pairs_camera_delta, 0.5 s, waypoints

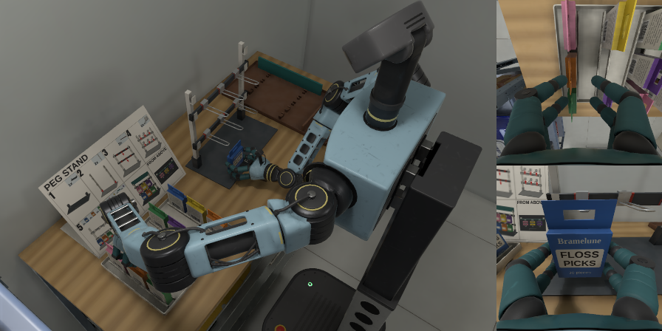R -44 -18 1506, -83 -28 49, 54 -65 53, 65, tips 18 -40 131, 19 41 131, -19 41 131, -19 -40 131. L -314 246 1193, 0 63 77, 59 -63 51, 33, tips 19 25 131, 19 -24 131, -19 -25 131, -19 25 131. Base. Camera 2015, 0 -63 -77

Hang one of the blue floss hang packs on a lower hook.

R: position x=+0 y=+0 z=+4 rotation rx=-0.3 ry=+0.5 rz=+0.2 grip=-15 thumb thumb_x=+1 thumb_y=+7 thumb_z=-1 index index_x=-1 index_y=-10 index_z=+0 middle middle_x=-1 middle_y=-10 middle_z=+0 ring ring_x=-1 ring_y=+9 ring_z=+0 | L: position x=-14 y=+20 z=+5 rotation rx=+0.0 ry=-0.4 rz=+0.4 grip=+1 thumb thumb_x=+0 thumb_y=+1 thumb_z=+0 index index_x=+0 index_y=-1 index_z=+0 middle middle_x=+0 middle_y=+0 middle_z=+0 ring ring_x=+0 ring_y=+0 ring_z=+0 | base forward=+0 left=+0 turn_left=+0.0
